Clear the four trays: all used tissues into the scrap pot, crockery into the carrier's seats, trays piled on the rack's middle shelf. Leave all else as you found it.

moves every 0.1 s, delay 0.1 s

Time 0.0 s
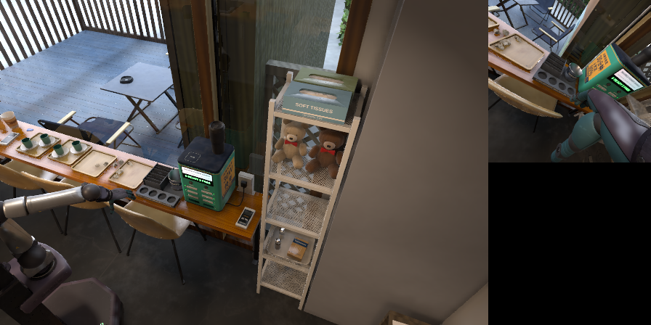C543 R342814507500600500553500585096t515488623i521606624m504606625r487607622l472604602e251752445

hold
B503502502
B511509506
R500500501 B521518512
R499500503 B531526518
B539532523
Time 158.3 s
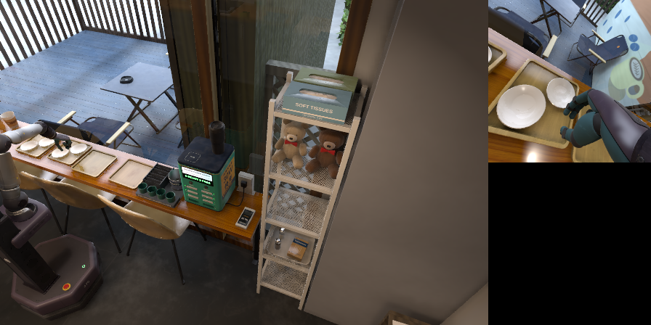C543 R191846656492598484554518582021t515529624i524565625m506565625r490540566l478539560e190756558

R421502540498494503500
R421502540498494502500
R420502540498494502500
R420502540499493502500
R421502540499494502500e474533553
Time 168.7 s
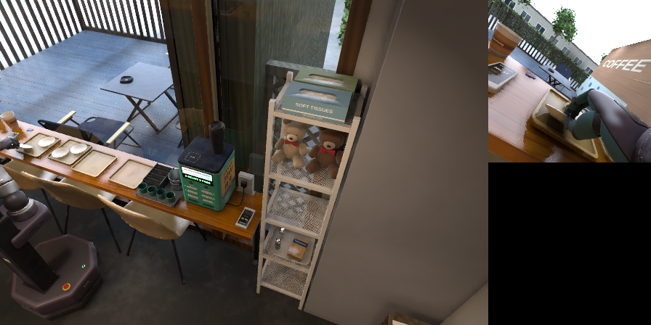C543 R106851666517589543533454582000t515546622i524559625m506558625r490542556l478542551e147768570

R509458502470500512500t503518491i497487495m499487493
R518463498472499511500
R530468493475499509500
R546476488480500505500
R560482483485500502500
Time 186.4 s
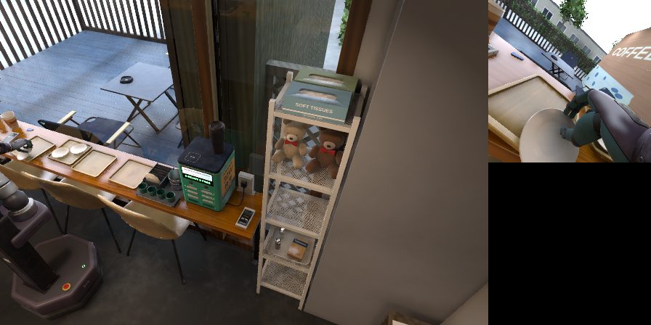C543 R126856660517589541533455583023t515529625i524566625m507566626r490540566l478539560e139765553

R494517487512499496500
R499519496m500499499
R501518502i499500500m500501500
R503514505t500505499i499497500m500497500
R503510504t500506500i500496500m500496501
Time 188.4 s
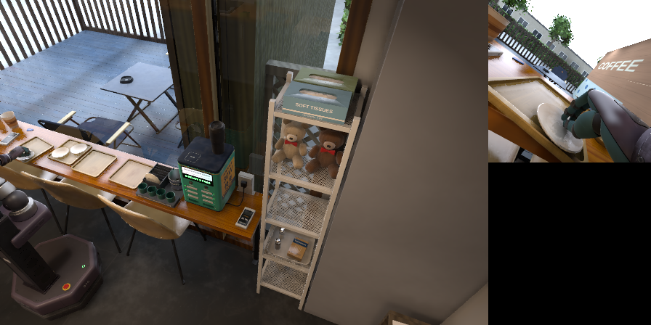C543 R124864658521582553530443576000t515543624i524552625m506551625r490540561l479539555e130772554

R497492490t500492500i501507500m501508500r500500502l500500502
R496482489t500486500i500512501m501513500r500501504l500500503
R498472491499500500500i500511500m501512500r500500503
R504466499495500502500t500492500i499507500m500507500r500500502l500500502
R511466508490500504500r500500502l500500502
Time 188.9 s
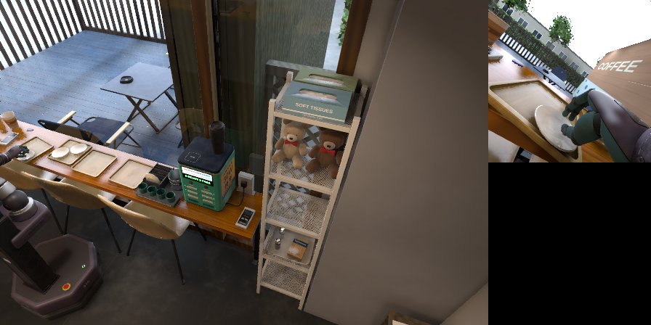C543 R123858655521582553530443577019t515530624i524563626m507564625r490540564l479539557e136767550

R522472518483501507500
R530478526476501509500
R536482531472500511500
R537484534470499512500r500500501
R538485535469499513500
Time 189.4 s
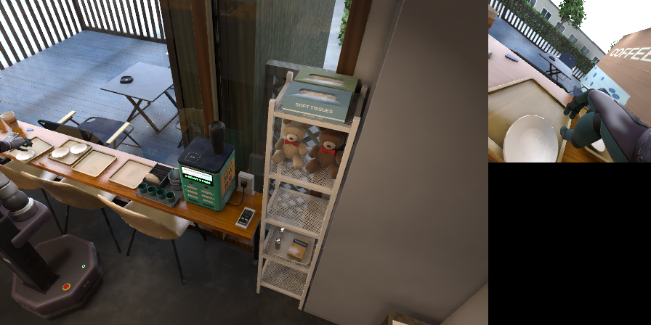C543 R133850662512595527536470588022t515528624i524565626m506565625r490540566l478539559e153760557

R538485536469499513500
R539487535468499514500
R538488534469498514500
R530491525475498512500
R518494515
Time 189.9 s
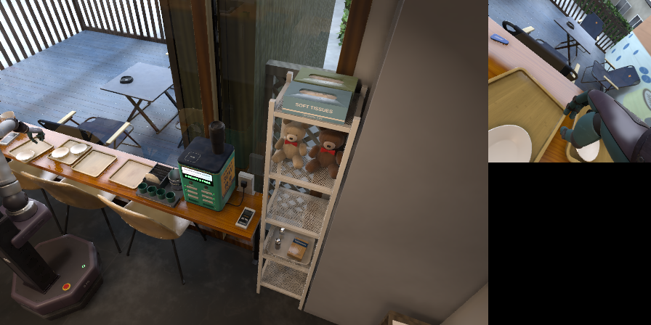C543 R147845675495599485538516591022t515528624i524565626m506565625r490540566l478539559e166765576

R508496506493499504500
hold
hold
hold
hold
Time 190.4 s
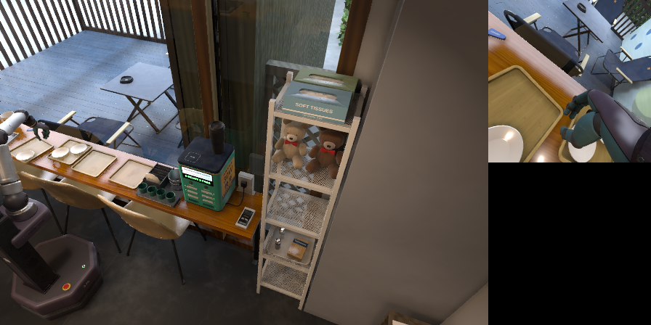C543 R150844678490597476536526590022t515528624i524565626m506565625r490540566l478539559e168766580

R495502495501501499500
R489506492502502499500
R480510487504504498500
R473513484505506498500
R468515482506507497500
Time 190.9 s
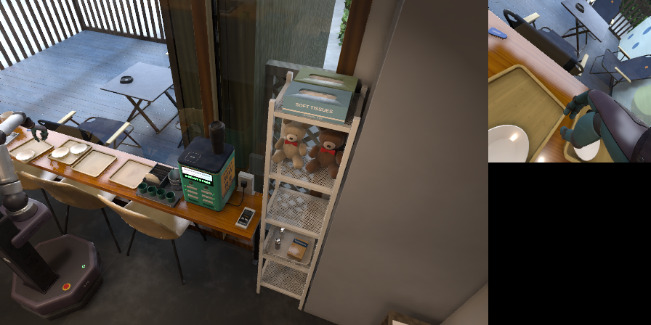C543 R145847675491597479539523589022t515528624i524565626m506565625r490540566l478539559e164766577

R467516481506507497500
R466517481506507497500
R466517481506507497500
R466518481506507497500
R468516482506506497500
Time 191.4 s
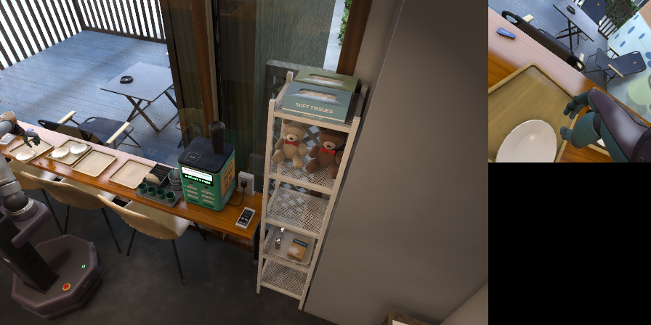C543 R131854668494599488549514586022t515528624i524565626m506565625r490540566l478539559e155766573

R476512486505505498500
R486507491
hold
hold
hold
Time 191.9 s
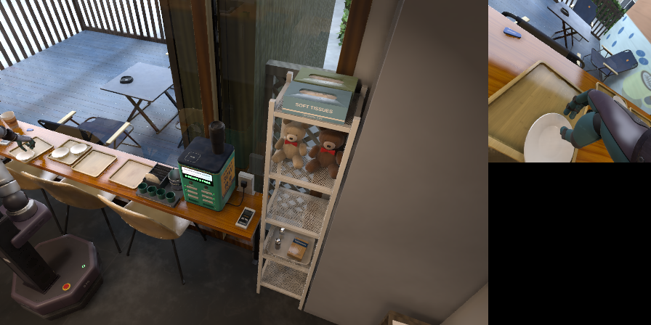C543 R125857665495600492553509584022t515528624i524565626m506565625r490540566l478539559e151767571

hold
R496498492505500497500
R492497485511500494500
R486497475518500489500
R482497469523500486500
R478496465526500484500
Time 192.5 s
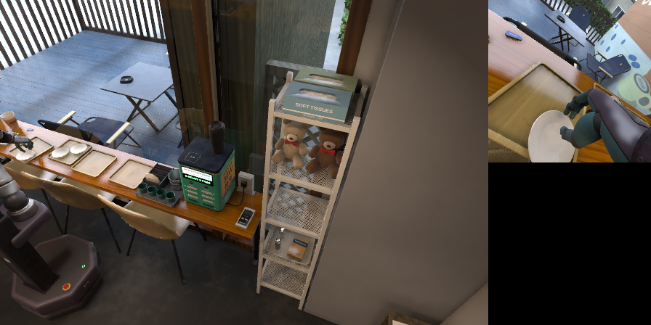C543 R123857661503600504553495585022t515528624i524565626m506565625r490540566l478539559e145765563

R477496463528500483500
R478497464528500483500
R479499466527499484500
R484505474522499487500
R489512482516499491500e473518489
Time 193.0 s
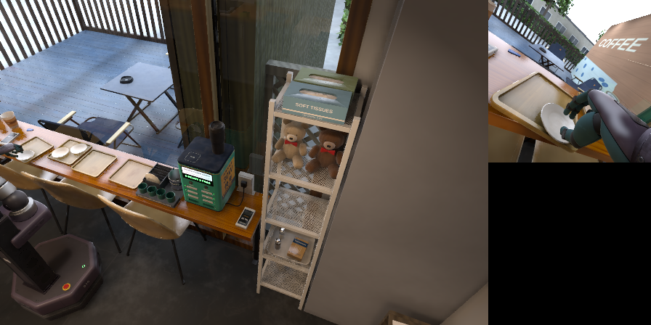C543 R115856649525589539547454575022t515528624i524565626m506565625r490540566l478539559e130770547

R495518491509500495500e482515503
R499520497e488512510
R503518503
R504514505t500504501i500494500m500495500
hold
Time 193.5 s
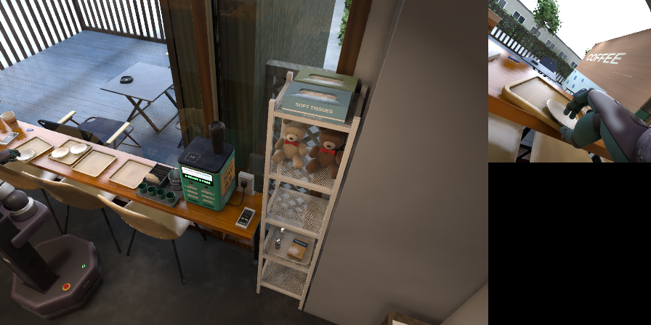C543 R113862646530582548543443570022t515528624i524565626m506565625r490540566l478539559e125774549

R503504502t500504500i500494500m500495500
Rt500506500i500494500m500495500
R501500500t500506500i500494500m500495500
Rt500505500i500493500m500495500
Rt500500499i500498499m500495500
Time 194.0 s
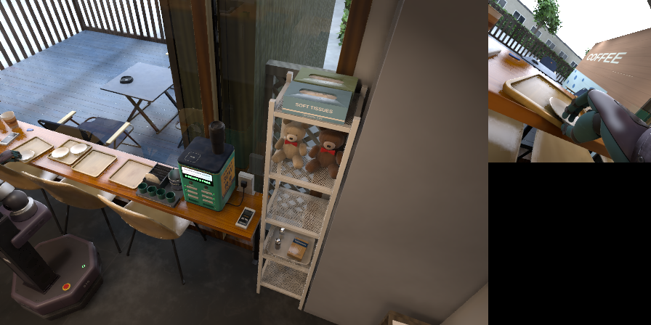C543 R114864647530582548543443570006t515535625i524556626m506556626r490540566l478539559e124775550

Rt500501499i499497499
Rt501511497i498493498m500497498r500500499
Rm500498498r500501498l501500499
Ri499494498r500500497l501500498
Rt500510497i499493497m499496498r500500497
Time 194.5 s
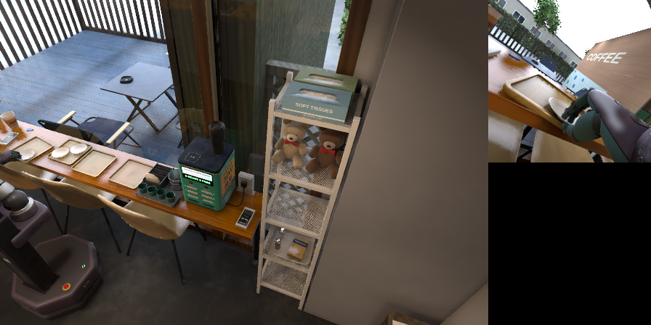C543 R114864647530582548543443570003t515537625i524554627m507555626r490540565l479539558e124775550

Rt500511497r500501498l500501498
Rt501512496i498492497m499495497r500501498
hold
Rt501514495i497491497m500494497r500500498l500500499
hold
R501499500t501516494i497490496m500492496r500501498l500500498
R501491500
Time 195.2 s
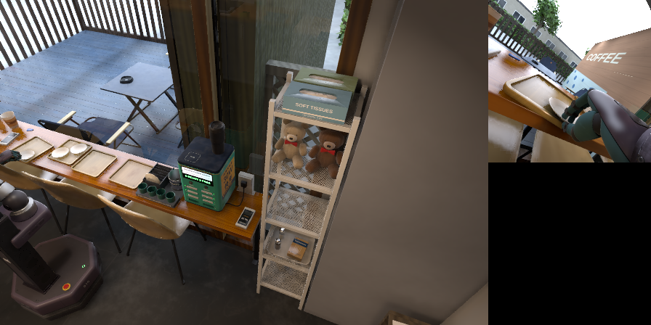C543 R114864647530582548543443570002t515538624i524554626m507555625r490541560l478540555e124775550

R501480499498500501500t502517493i497489495m499492496
R501467499496500503500t502519493i498489495m499492496
R501458500492500506500
R502455501486500509500t503519493i498488496m499491496r499500499l500501499
R503455502479500513500t503519492m499490494r499500498
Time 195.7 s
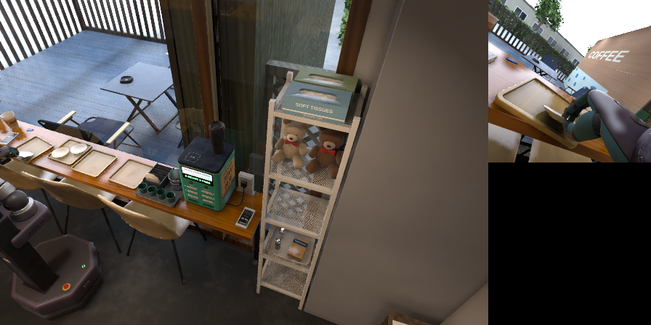C543 R114853647526587542546451574000t515541624i525553626m507555625r490542559l478541554e134767549

R506456503475500515500t503519492i496488495m499488494
R509458503473500517500t503520491i495488494m499487493r500501499l500500499
R518462501474499516500
R529468499477499514500t504522490i496486494m497486492r500501499
R544475496481498510500
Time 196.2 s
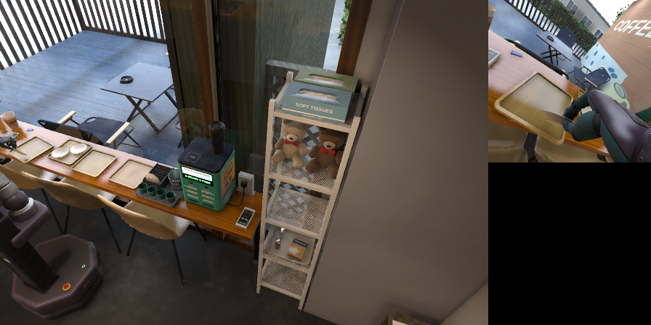C543 R118838647507599509553489584000t515541623i523553626m508555625r490543557l478541552e153759551

R558481493485498507500t504523489i497485493m497485491r500500499l501501499
R572487491489498504500
R582491488492498502500
R587494487494498500500t504523490i498483493m500487492r500501499
R590495486495498499500
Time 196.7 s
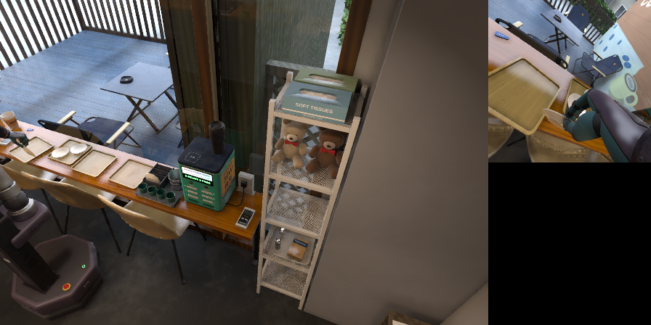C543 R145833643500600493551506586000t515542623i521554626m506554625r490543557l478542551e170753544

R590495486495498499500
R591496486495498499500
R590496486495498499500
R590496486495498499500
R591495487495498499500
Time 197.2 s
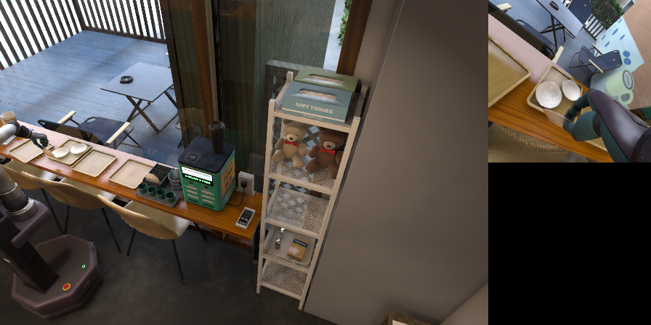C543 R181831638501599486548511587000t515540624i520553626m509553624r490543556l478542551e181752535

R591495486495498499500
R591495486495498499500
R591495486495498499500m496487492
R591496487496498499500
R591496487496498499500
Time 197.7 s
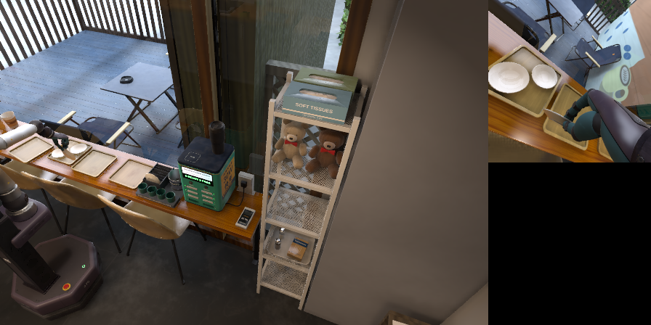C543 R217830632502598479546517587000t514540624i520552626m509553624r490543556l478542551e181752535

R591496486495498498500e492503540
R591495486495498498500
R590495486495498498500
R591495486495498498500
R591496486495498499500
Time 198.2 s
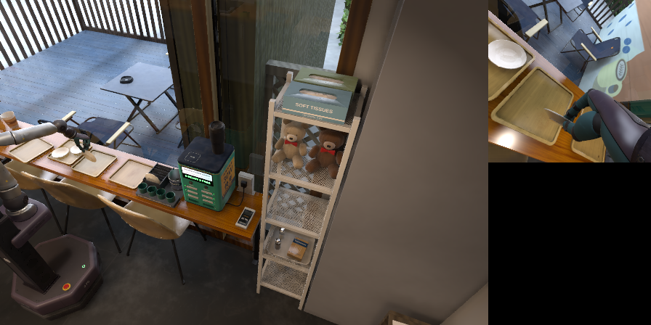C543 R253828627504596473545523586000t514540624i519552626m508553624r490543556l478542551e180755554

R591496486495497499500
R590496486496497499500t503525489m496486492
R591496486496497499500
R590497486496498499500
R586497486495498499500e566537532
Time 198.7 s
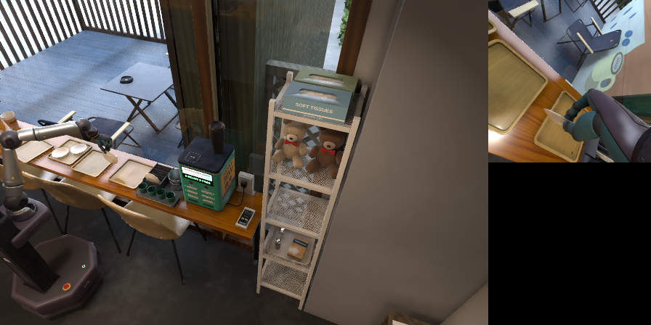C543 R289826622506594466542528586000t514540624i519552626m509552624r490543556l478542551e199764573

R563498489
R537499493
hold
hold
hold
